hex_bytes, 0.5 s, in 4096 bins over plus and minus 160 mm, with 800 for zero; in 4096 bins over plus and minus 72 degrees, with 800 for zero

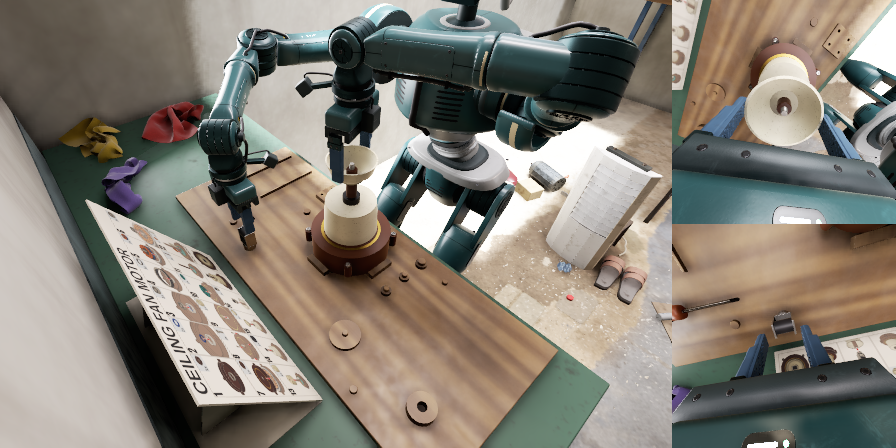R -209 566 576, 1 100 -1, 63 -1 -77, 47. L 25 409 576, 0 100 1, 50 -1 87, 98. Base. Camera 1485, -1 71 71, 100 1 0

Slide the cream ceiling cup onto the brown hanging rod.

8008008008008008009307FF7FC9FD80080080022E800800800
